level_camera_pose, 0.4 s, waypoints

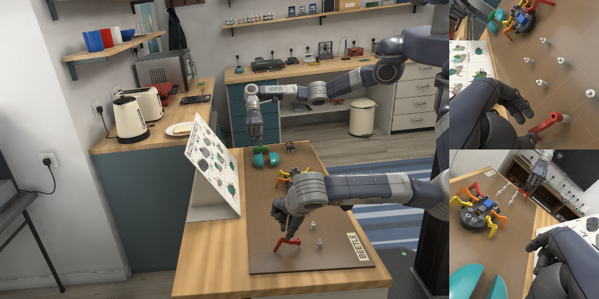R 89 539 1205, -1 97 -25, -3 -25 -97, 62, tips 15 -6 124, 15 99 125, 6 44 74, -10 40 66, -22 39 59. L 106 582 670, -25 97 0, -3 0 -100, 18, tips 14 -30 124, 24 -63 125, 6 -63 126, -10 -40 66, -21 -39 59. Base. Camera 1480, -5 42 91, 99 12 0
R522635551499597475497475403062t500500500i500500500m500500500r500500500l500500500 L527646417475597500497500400018t500500500i500500500m500500500r500500500l500500500 B500500500

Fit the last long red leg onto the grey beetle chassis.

Rl500500499 L526653418474597501497500400017i500499500l500500499
